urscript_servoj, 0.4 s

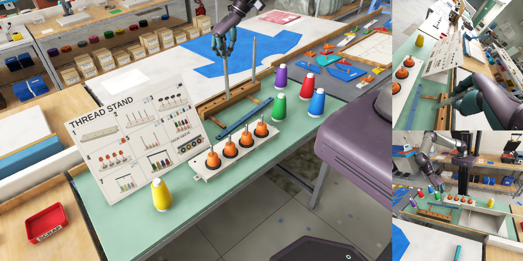R joints 37 70 68 69 -29 58 -66, 646 61 298, 0 0 -100, 22 98 0, 6, tips 14 36 124, 24 54 126, 6 59 125, -10 43 56, -22 42 51. Torso joints 846. Base. Camera -110 528 690, 71 -29 -64, -46 -88 -11
servoj([0.6457, 1.2208, 1.1791, 1.2085, -0.5046, 1.0054, -1.1456])
rq_move(239)
set_thumb([0.014, 0.036, 0.124])
set_index([0.024, 0.054, 0.126])
set_middle([0.006, 0.059, 0.125])
set_ring([-0.010, 0.043, 0.056])
set_little([-0.022, 0.042, 0.051])
set_torso([0.846])
set_base([0.000, 0.000, 0.0000])

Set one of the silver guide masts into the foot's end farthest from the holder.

servoj([0.5901, 1.1955, 1.2176, 1.3610, -0.5245, 0.9744, -1.1401])
rq_move(255)
set_thumb([0.016, 0.053, 0.118])
set_index([0.022, 0.046, 0.123])
set_middle([0.006, 0.050, 0.121])
